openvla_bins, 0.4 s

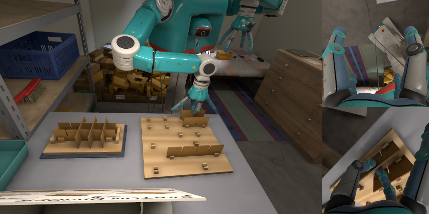R 145 18 729, -9 80 59, 14 59 -79, 1, tips 0 -7 123, 96 0 109, 0 7 124, -96 0 109. L 333 -271 746, -9 81 59, -74 34 -58, 126, tips 0 73 123, 73 0 123, 0 -73 123, -73 0 123. Base. Camera 486, 9 -81 -58

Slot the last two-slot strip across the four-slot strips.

129 125 125 128 128 128 0 128 134 123 124 128 131 128 118 120 133 128 132 128 128 128 128 128 128 255 128 128 128 128 128 128 128 128 128 128 128 128 128 128 128
